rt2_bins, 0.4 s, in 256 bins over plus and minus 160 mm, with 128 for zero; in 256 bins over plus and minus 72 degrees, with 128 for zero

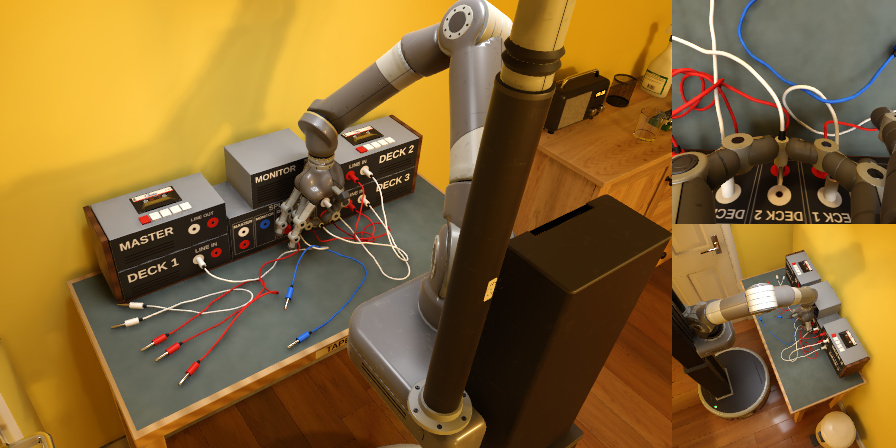R 570 -49 88, -1 0 -100, 0 100 0, 5, tips 0 -17 159, 30 95 176, 0 12 161, -30 95 176. Camera -363 570 996, 63 -45 -63, -55 -83 4

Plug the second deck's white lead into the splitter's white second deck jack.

0 131 128 128 128 128 128 255 128 128 128 128 128 128 128 128 128 128 128 128
